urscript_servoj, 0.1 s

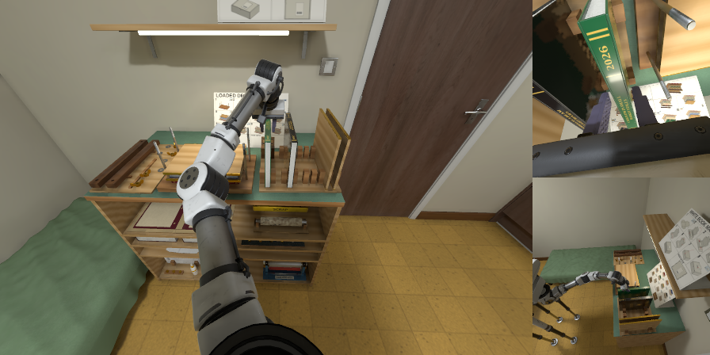R joints -28 94 58 64 -65 -99 -29, 943 -7 242, 42 0 -91, 1 100 0, 32. Torso joints 608. Base. Head 0 39. Camera 256 0 551, 78 0 -63, 0 -100 0
servoj([-0.4873, 1.6341, 1.0095, 1.1196, -1.1296, -1.7333, -0.5026])
rq_move(180)
set_torso([0.608])
set_base([0.000, 0.000, 0.0000])
set_head([-0.0002, 0.6798])

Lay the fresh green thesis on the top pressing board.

servoj([-0.4830, 1.5896, 1.0334, 1.1096, -1.1032, -1.6829, -0.4937])
set_torso([0.609])
set_base([0.000, 0.000, 0.0003])
